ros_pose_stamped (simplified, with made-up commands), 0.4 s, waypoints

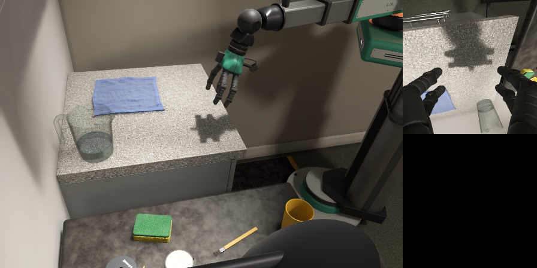R 611 618 990, 24 28 -93, -47 87 14, 95, tips 18 -55 147, 18 56 147, -18 56 147, -18 -55 147. Camera 416 1502 1559, 20 -75 -63, -95 -30 6
pose: {position: {x: 0.6106, y: 0.6178, z: 0.9903}, orientation: {x: -0.231, y: 0.954, z: 0.112, w: 0.154}}
gripper: {position: 0.0948}
thumb: {thumb_x: 0.0184, thumb_y: -0.0553, thumb_z: 0.1468}
index: {index_x: 0.0184, index_y: 0.0555, index_z: 0.1466}
middle: {middle_x: -0.0184, middle_y: 0.0555, middle_z: 0.1466}
ring: {ring_x: -0.0184, ring_y: -0.0550, ring_z: 0.1465}

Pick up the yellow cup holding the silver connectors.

pose: {position: {x: 0.4911, y: 0.7036, z: 1.0190}, orientation: {x: -0.378, y: 0.874, z: 0.179, w: 0.246}}
gripper: {position: 0.0952}
thumb: {thumb_x: 0.0184, thumb_y: -0.0555, thumb_z: 0.1468}
index: {index_x: 0.0184, index_y: 0.0560, index_z: 0.1465}
middle: {middle_x: -0.0184, middle_y: 0.0560, middle_z: 0.1465}
ring: {ring_x: -0.0184, ring_y: -0.0555, ring_z: 0.1465}
